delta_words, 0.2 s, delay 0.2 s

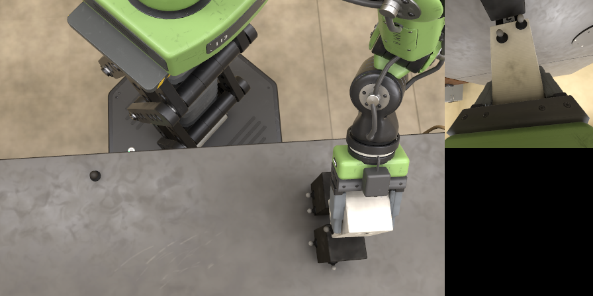R 203 804 76, 3 71 -71, 100 0 5, 67. Camera 1037, -1 97 23, 100 1 0

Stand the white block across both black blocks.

R right 1 down 20 away 1 tipaway 0 close 10
